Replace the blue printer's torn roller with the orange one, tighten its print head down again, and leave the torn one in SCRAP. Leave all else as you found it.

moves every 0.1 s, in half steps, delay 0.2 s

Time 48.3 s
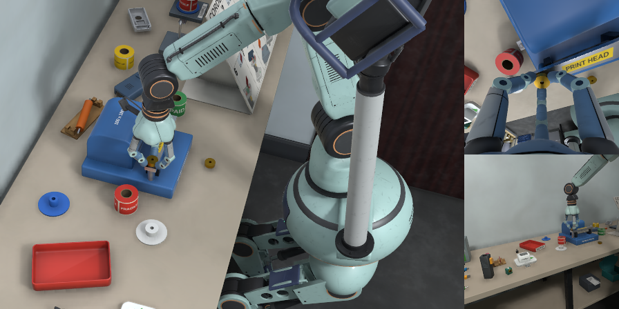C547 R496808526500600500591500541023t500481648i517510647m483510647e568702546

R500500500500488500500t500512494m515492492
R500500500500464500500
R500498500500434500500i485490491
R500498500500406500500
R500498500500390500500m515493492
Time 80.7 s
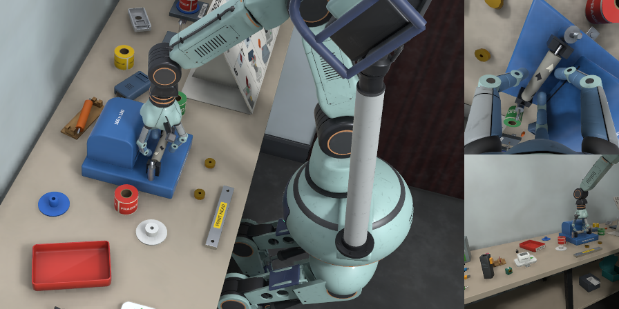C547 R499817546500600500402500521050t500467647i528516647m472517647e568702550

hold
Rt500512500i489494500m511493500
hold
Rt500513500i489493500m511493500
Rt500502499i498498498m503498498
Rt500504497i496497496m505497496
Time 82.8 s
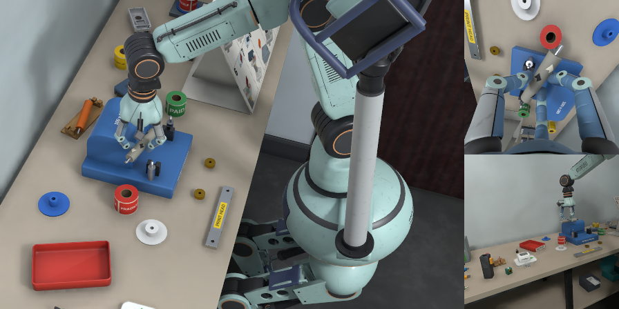C547 R488795523500600501413500550025t500477646i516510645m484510645e566703545

R452500402498538500500i498494498m503494498
R450500402498538500500
R450502404500536502500
R450502402500536502500t500509497i493496496m507496496
R454510407498536502500
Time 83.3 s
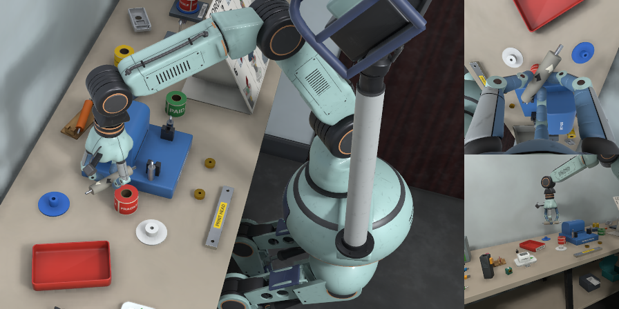C547 R474795496501600501436500577025t500477646i516510645m484510645e550714532

R455522409498538502500
R462540424500536502500i496495498m504495498
R471562447500532502500
R483576468498528502500
R491584487498522500500
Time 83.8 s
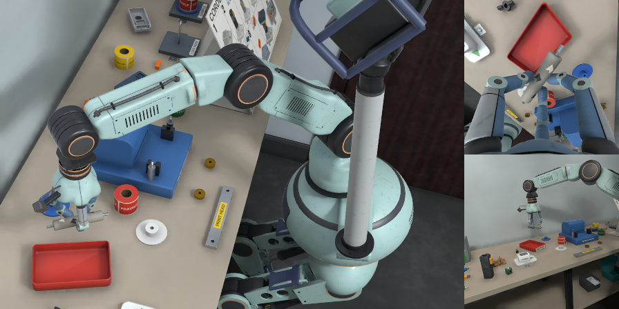C547 R462800471500600501466499594023t500477646i514510644m486510644e536734515

R498584498500514500500i497494498m504494498
R500578500500506502500
R500562500i495495497m505495497
R500544500
R500530500
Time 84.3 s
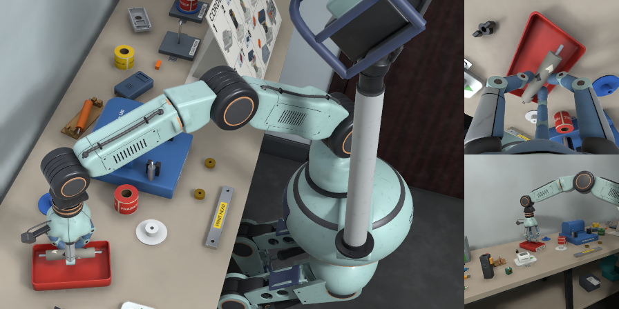C547 R459822467500600501483499599023t500477646i515510644m486510645e531743511

R502520500
R500512500
hold
hold
Rt500507497i497497498m503496498
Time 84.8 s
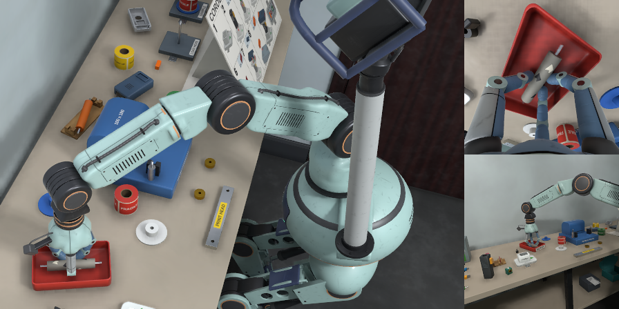C547 R459830467500600500483500599022t500477646i514510644m487510644e530745511

Rt500502499i499499499m501499499
Rt500499500i501500500m499501500
Rt500497500i503501500m497501500
Rt500495500i505502500m495502500
Rt500490500i512506502m488505502
Rt500493500i511505502m488505502
Rt500497500
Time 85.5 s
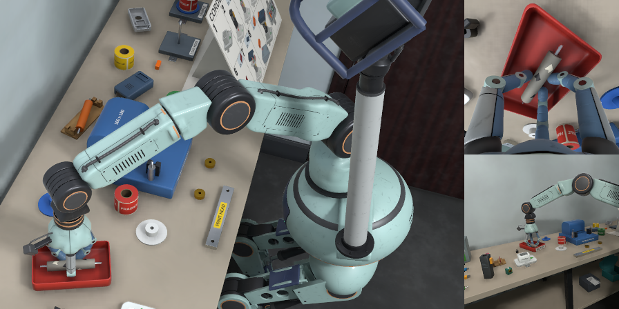C547 R459830467500600500483500599028t500473646i516511644m484512644e530745511

Ri504501501
Rm498501501
hold
Ri501500500m499500500
R500498500
R500488500
R500474500
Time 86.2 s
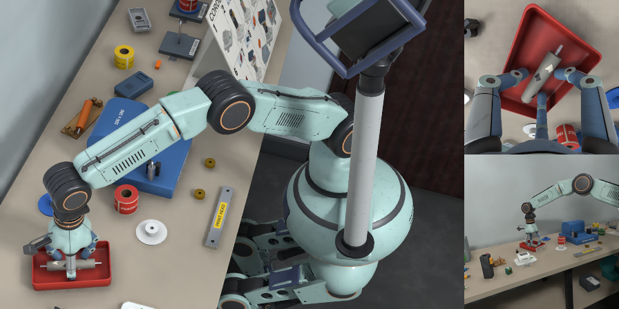C547 R459830467500600500483500599049t500467647i528516646m472517647e530745511

R500452500
R500432500
R500420500500494500500
R500416500500488500500
R498416500500482500500
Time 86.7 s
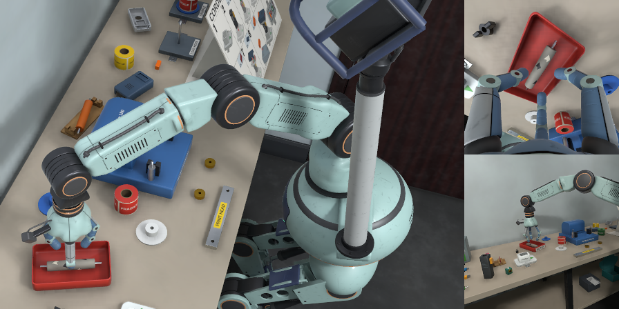C547 R459818467500600500483500598050t500467647i528516646m472517646e532742512

R499420506500478498500
R496434534500476498500
R493452564500476500500
R491474586500474500500
R489490599500472500500
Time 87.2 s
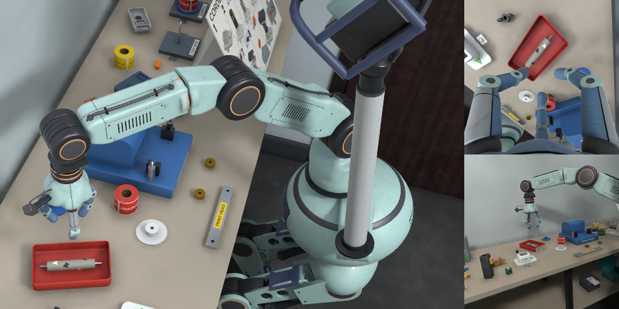C547 R459797472500600500464500593050t500467647i528516646m472516646e534737514

R491500606500472500500
R491500606500472500500
R489500605502472498500
R489500605502472498500
R491500604500472500500
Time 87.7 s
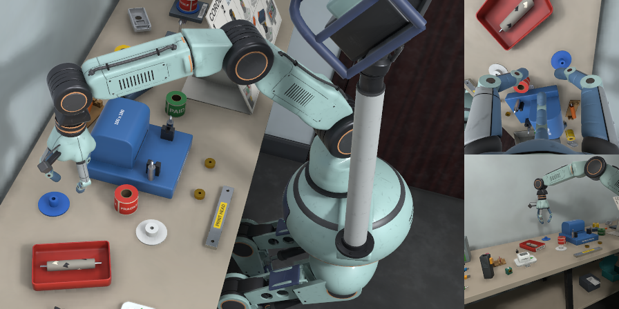C547 R456795499500600499441500581050t500467647i528516646m472516646e537726529

R491500604500470500500
R491500606502470500500
R489500603502472500500
R489498603500472500500
R489500603500472500500
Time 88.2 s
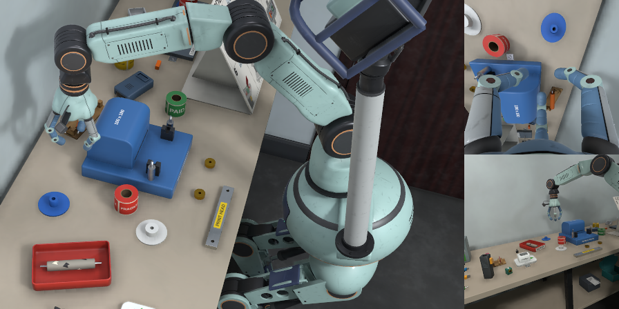C547 R454795528500600500421500561050t500467647i528516646m472516646e538722541

R489500603500472500500
R489500603502472500500
R491502604502472500500
R491506602500472500500
R490520591500474500500
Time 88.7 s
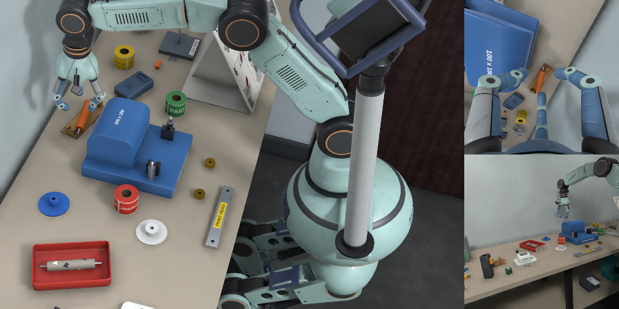C547 R451795557500600500407500538050t500467647i528516646m472516646e537723552

R492536580502474500500
R494558558502478500500
R497572532502482500500
R499572514500488500500
R502562504500494500500
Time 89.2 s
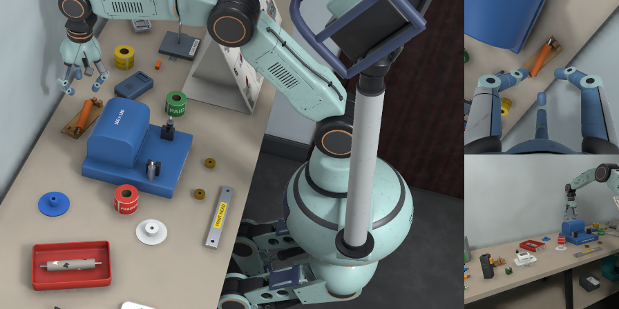C547 R449805578500600500401500515050t500467647i528516646m472516646e533729561

R502540500
R500524498502498502500
hold
R500502500500500500500
hold
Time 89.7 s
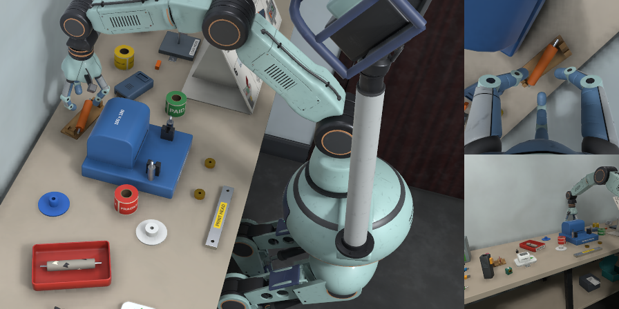C547 R449818579500600500401500510050t500467647i528516646m472516646e531732562

hold
R498508498
R498518496
R498528496
R498534496
R498538498
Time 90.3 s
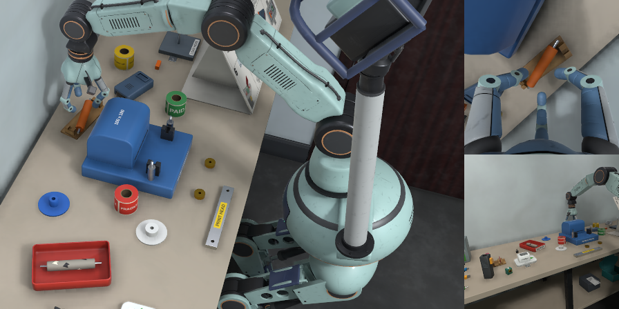C547 R449820579500600500401500510050t500467647i528516646m472516646e530733562

R500534498
R500524498
R500514500
R500508500
R500502500
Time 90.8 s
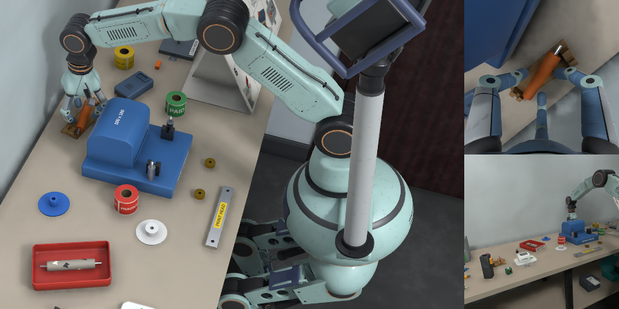C547 R448828578500600500401500510050t500467647i528516646m472516646e528736562

hold
hold
Rt500512500i490495500m510494500
hold
Rt500512500i490494500m510494500
Rt500501500i498499500m502499500
